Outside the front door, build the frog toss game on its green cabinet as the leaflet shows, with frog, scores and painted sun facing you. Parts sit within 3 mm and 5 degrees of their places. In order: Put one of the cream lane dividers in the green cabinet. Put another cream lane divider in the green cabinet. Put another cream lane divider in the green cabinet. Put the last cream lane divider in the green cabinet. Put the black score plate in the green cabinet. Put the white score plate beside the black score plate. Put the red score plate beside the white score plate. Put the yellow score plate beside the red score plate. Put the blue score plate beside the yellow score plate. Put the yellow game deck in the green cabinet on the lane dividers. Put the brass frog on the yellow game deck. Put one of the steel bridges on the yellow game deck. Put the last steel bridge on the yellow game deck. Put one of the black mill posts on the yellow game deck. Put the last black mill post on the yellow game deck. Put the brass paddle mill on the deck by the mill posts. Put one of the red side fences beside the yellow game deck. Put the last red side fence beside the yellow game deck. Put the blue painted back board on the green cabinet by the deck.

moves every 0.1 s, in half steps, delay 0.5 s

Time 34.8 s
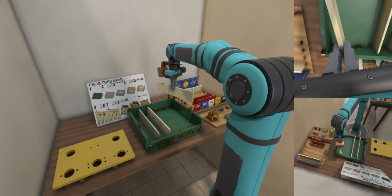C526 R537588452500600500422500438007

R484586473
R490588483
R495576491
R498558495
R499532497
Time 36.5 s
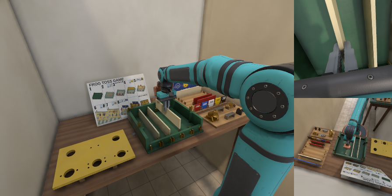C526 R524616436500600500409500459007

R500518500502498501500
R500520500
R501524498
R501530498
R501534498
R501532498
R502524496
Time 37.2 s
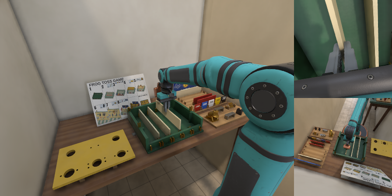C526 R525618436500600500409500459007

R501514498501500498520
R501506498
hold
hold
hold
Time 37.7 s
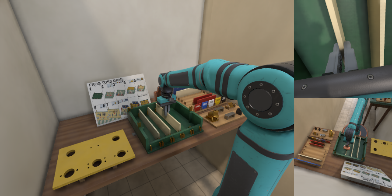C526 R525625436500600500409500458007

hold
R498476499
R500452500
R503422503
R508408510
R517408525500496500500
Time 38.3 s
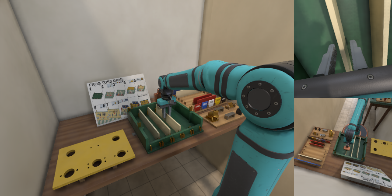C526 R525628436500600500409500458027

R526420538500488500500
R537444554500476500500
R543464566500464500500
R552486580500458500500
R557500590500456500500
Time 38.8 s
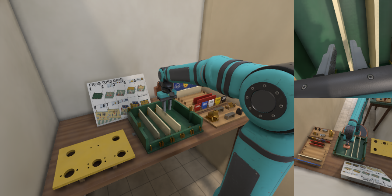C526 R525614437500600501409500458027

R561510596500456500500
R563512599500456500500
R564514601501456499500
R566514600501456499500
R565514599502456499500
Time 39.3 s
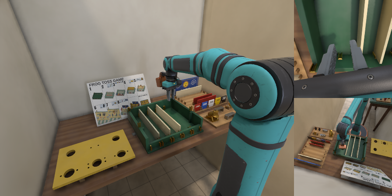C526 R534605451500600500421500439027

R565514599500456500500
R564514599502456499500
R564514598502456499500
R561514598501456497500
R564514599499456498500
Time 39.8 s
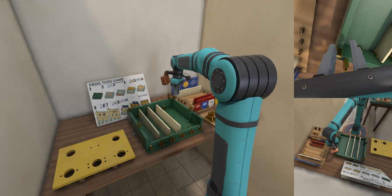C526 R549608474500600500447500415027

R562514600500456498500
R564514598502456500500
R563514598502456500500
R564514598502456500500
R563514600500456500500
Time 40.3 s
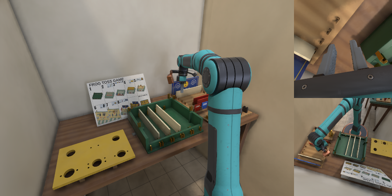C526 R563612497500600500479500402027

R560512597500456498500
R556512587500460498500
R546508573502466499500
R534506551502478501500
R520502531502486501500
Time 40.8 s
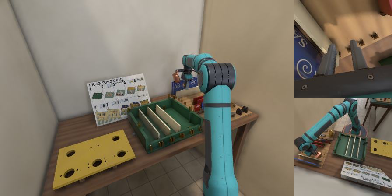C526 R578615520499600500514500401027

R510498513
R503496503
R501496498501500498500
hold
hold
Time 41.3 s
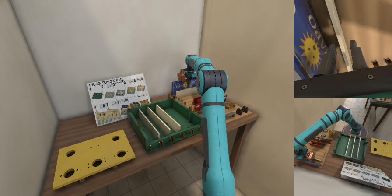C526 R589618538499600500539500408027

hold
hold
R496496498
hold
hold
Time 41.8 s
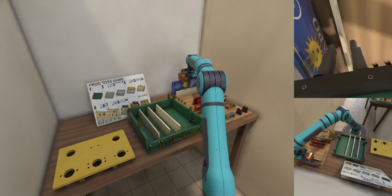C526 R590618539500600500541500409027

hold
R499510497
R499526497
R499534497
R499532497
R500520496
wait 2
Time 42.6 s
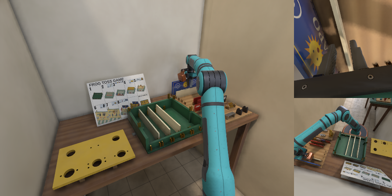C526 R589619539500600500541500409027

R499496497500500500473
hold
hold
hold
hold
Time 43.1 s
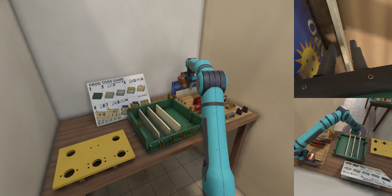C526 R589625539500600500541500409027

hold
R499474497
R497448497
R494424489
R488418477500506500500
R477428454500518500500
R466440433500532500500
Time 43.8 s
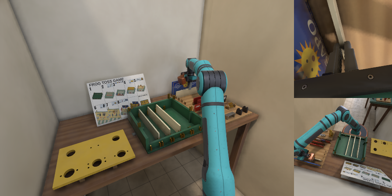C526 R589625539500600500541500409007

R455452413500542500500
R452460404500546500500
R450464400500546500500
R449466399500546500500
R449466398500546500500
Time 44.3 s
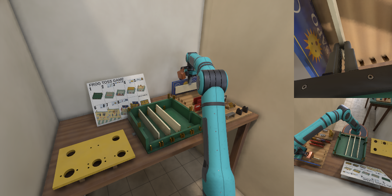C526 R588612535500600500537500407007

R450466398500546502500
R448466398500546502500
R448466399500546500500
R449466400500546500500
R449466400500546500500
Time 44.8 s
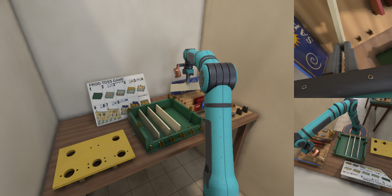C526 R577603515500600500504500400007

R448466399500546500500
R448466398500546500500
R447466399498544501500
R450466399499544503500
R451472405498546501500
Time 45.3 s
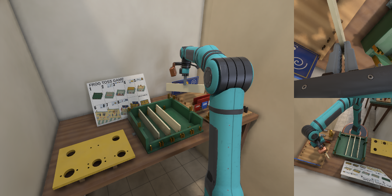C526 R566596493500600500467501405007

R454480410500546500500
R458492419500546500500
R462502426500544500500
R467516432500540500500
R469528438500534500500
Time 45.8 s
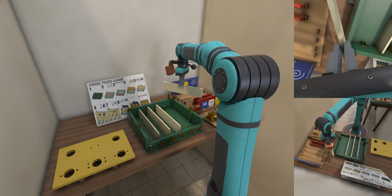C526 R554589470500600500436500423007

R472548445500522500500
R475566452
R484582464
R489588475
R495578487
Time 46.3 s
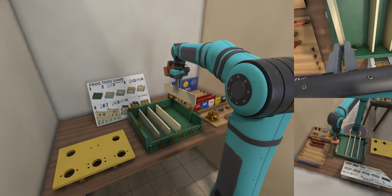C526 R545589452500600500413500450007

R499560493
R500534496
hold
hold
hold
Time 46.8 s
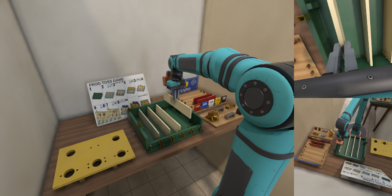C526 R540604443501600500409501459007

hold
hold
R503498499
hold
hold
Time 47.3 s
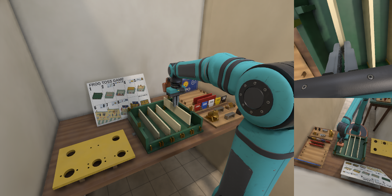C526 R540613442500600500409500459007

hold
R500506500499500502500
R498514499500502504500
R498520499
R499520497
R501524498
R501528498
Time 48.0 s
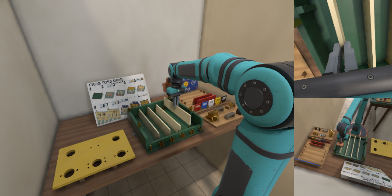C526 R540613442500600500409500459007

R501532498500500500500
R501532498
R501524498
R499516497500500500520
R499506497
